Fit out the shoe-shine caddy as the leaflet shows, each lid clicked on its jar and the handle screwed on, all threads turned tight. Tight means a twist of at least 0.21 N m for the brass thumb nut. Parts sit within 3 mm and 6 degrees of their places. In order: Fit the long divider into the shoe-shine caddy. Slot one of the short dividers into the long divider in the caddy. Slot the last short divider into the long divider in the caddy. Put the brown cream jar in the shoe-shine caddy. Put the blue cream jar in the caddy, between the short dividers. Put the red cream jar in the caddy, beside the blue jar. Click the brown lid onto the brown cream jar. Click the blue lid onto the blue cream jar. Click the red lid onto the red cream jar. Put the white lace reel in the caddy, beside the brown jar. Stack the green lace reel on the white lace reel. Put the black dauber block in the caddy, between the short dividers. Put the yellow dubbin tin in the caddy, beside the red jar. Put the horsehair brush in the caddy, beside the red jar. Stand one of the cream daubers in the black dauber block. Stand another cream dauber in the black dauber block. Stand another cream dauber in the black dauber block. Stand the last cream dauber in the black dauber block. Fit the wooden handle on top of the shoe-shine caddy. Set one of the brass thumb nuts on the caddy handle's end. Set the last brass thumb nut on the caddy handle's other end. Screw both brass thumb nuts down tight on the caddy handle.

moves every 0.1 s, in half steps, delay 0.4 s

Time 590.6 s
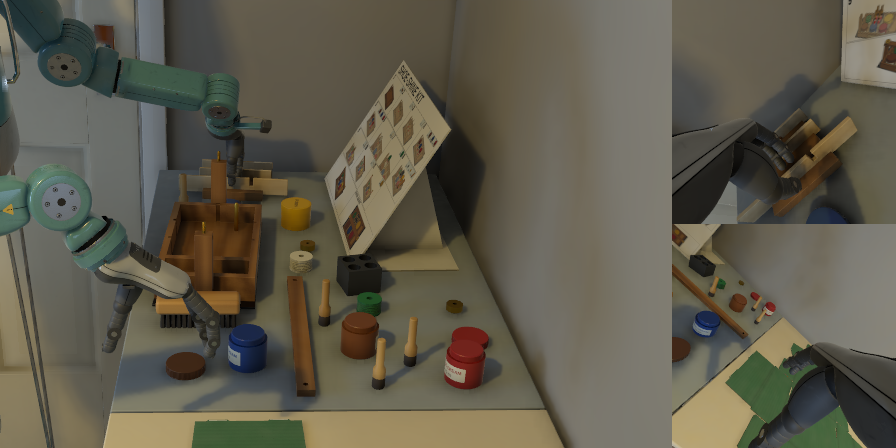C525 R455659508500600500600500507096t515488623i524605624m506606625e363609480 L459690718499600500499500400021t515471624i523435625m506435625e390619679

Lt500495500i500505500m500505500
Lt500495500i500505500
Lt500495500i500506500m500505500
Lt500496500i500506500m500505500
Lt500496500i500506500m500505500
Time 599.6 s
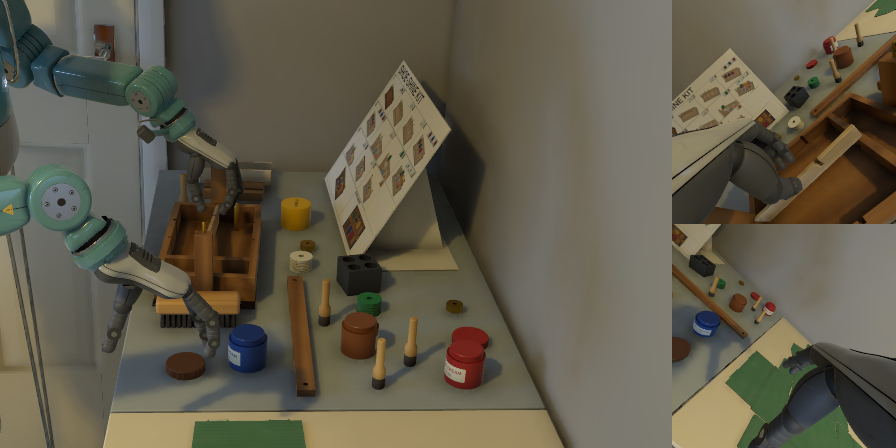C525 R455659508500600500600500507096t515488623i524605624m506606625e363609480 L456676651500600493400500497021t515472624i523435625m507435625e367623687

L501526494
L500512497
hold
Lt500498500m500501500
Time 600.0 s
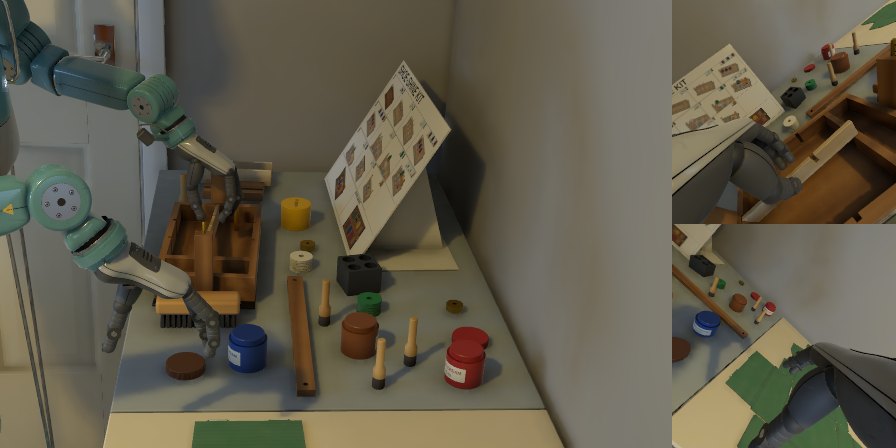C525 R455659508500600500600500507096t515488623i524605624m506606625e363609480 L456681651500599485400500499021t515472624i523435625m507435625e366622689

Lt500494500i500504500m500505500
hold
Lt500495500i500504500m500505500
Lt500495500i500504500m500506500
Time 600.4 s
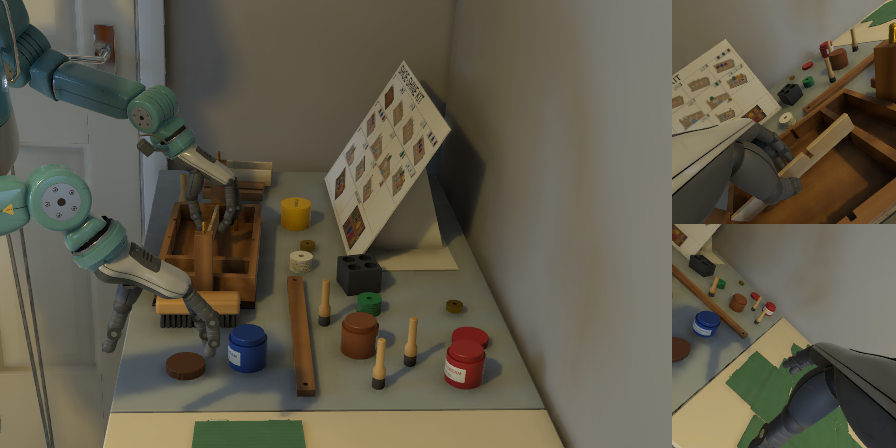C525 R455659508500600500600500507096t515488623i524605624m506606625e363609480 L456684651500599484400500499021t515472624i523435625m507435625e366623687

Lt500496500i500504500m500505500
Lt500495500i500505500m500506500
Lt500495500i500505500m500503500
Lt499500500i500505500m500501499
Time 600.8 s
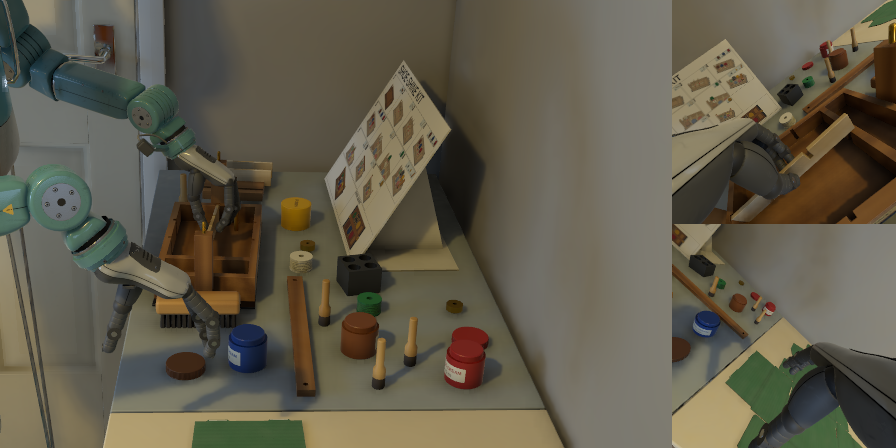C525 R455659508500600500600500507096t515488623i524605624m506606625e363609480 L456684651500599484400500499010t515465624i524440625m507441626e366623687

Lt500497499i500501500m500503499
Lt500492497i499502499m499506498
Lt501487495i499504498m499507497
Lt501485495i499505497m499508496
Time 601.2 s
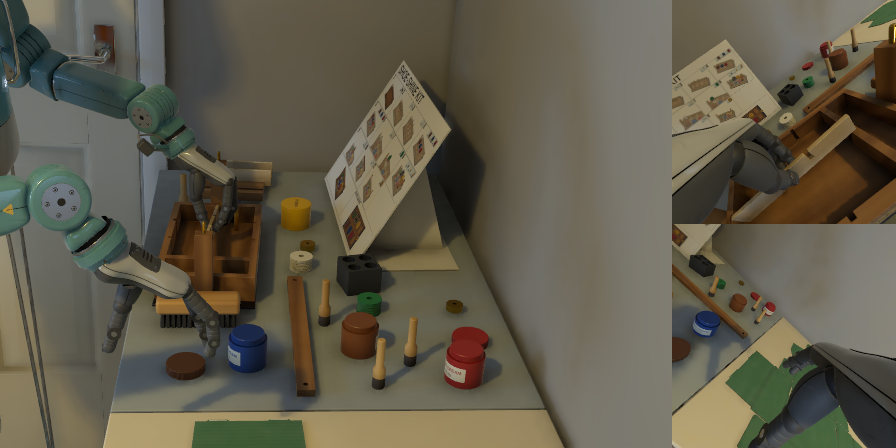C525 R455659508500600500600500507096t515488623i524605624m506606625e363609480 L456684651500599484400500499003t515463625i524444626m507445626e366623687

Li499505498
Lt501487496
hold
hold
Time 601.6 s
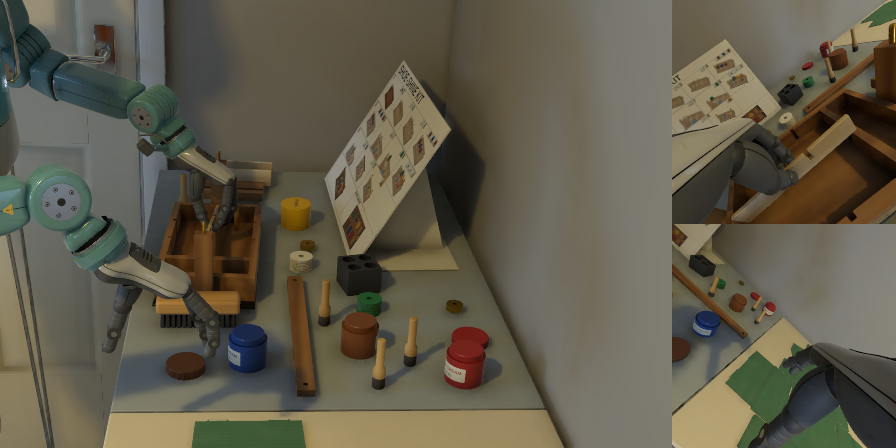C525 R455659508500600500600500507096t515488623i524605624m506606625e363609480 L456684651500599484400500499001t515462624i524445625m506445626e366623687

L500494500503500498500
L501490502508498497500
L502488499509496498500
L502490499510498497500
L502490499510498497500
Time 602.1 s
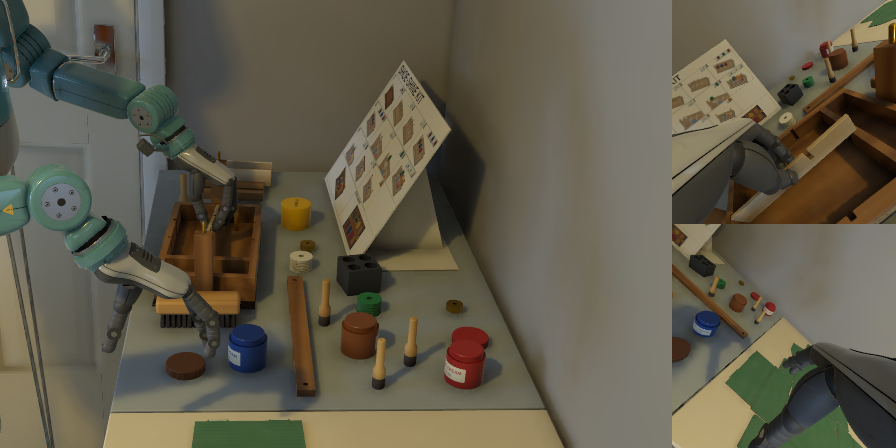C525 R455659508500600500600500507096t515488623i524605624m506606625e363609480 L456684651501599485400500499001t515462625i524445625m506445626e366623687

L500492500508498497500
L500492500508498497500
L500494500506498498500
hold
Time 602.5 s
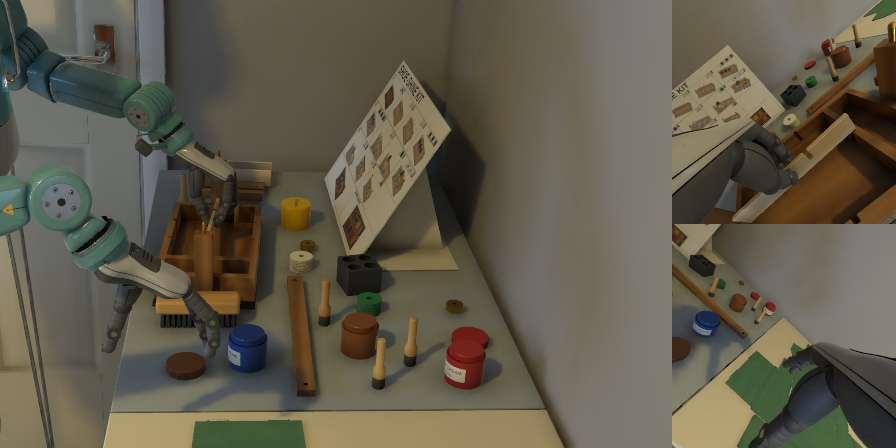C525 R455659508500600500600500507096t515488623i524605624m506606625e363609480 L456682651503600490400502498001t515462625i524445625m507445626e365624686

hold
L500502500503500500500
L500504500506500501500
L500504497506500501500
